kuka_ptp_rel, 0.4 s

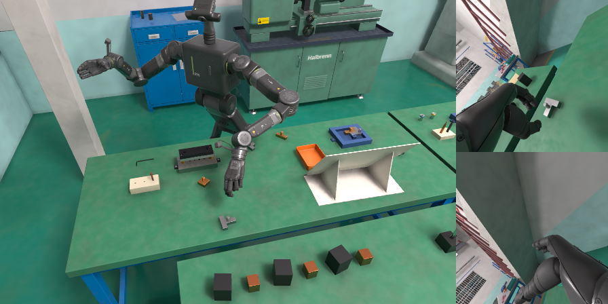R joints 28 48 2 119 -131 36 -78, 522 -279 477, 56 82 13, 81 -57 11, 96, tips 15 -12 123, 21 106 124, 4 106 125, -13 107 122, -28 104 102. L joints 58 71 -69 91 37 -46 51, 550 496 124, 20 17 -96, -95 -22 -24, 28, tips 15 -25 125, 24 -68 125, 7 -68 125, -10 -40 66, -21 -39 59. Torso joints 368. Base. Camera 1266 972 1081, -63 -43 -65, -55 83 -2

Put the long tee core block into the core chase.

R: PTP_REL {A1 -0.03, A2 0.00, A3 0.06, A4 0.09, A5 -0.03, A6 0.05, A7 0.05}
L: PTP_REL {A1 6.52, A2 -15.32, A3 -0.60, A4 -30.30, A5 19.27, A6 -1.93, A7 -19.32}
